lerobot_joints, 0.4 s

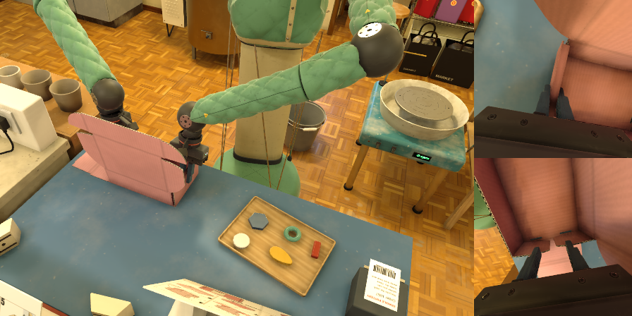R joints 79 74 -108 116 71 -65 -28, 597 -456 81, 4 -1 -100, 96 -26 4, 48. L joints 88 1 -121 96 65 -58 91, 655 -231 52, 27 -8 -96, -28 -96 1, 12. Torso joints 800. Camera 1379 -34 888, -71 -4 -71, -11 99 5
{"right_j1.pos": 78.8, "right_j2.pos": 74.2, "right_j3.pos": -107.8, "right_j4.pos": 116.3, "right_j5.pos": 70.9, "right_j6.pos": -64.6, "right_j7.pos": -27.7, "right_grip.pos": 44, "left_j1.pos": 88.1, "left_j2.pos": 0.7, "left_j3.pos": -121.2, "left_j4.pos": 95.6, "left_j5.pos": 65.2, "left_j6.pos": -57.6, "left_j7.pos": 91.1, "left_grip.pos": 11, "t1.pos": 800.4}

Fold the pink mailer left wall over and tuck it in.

{"right_j1.pos": 79.0, "right_j2.pos": 74.1, "right_j3.pos": -107.4, "right_j4.pos": 115.7, "right_j5.pos": 72.9, "right_j6.pos": -65.5, "right_j7.pos": -27.9, "right_grip.pos": 49, "left_j1.pos": 87.3, "left_j2.pos": 0.6, "left_j3.pos": -121.7, "left_j4.pos": 94.8, "left_j5.pos": 64.7, "left_j6.pos": -57.3, "left_j7.pos": 91.1, "left_grip.pos": 6, "t1.pos": 797.1}
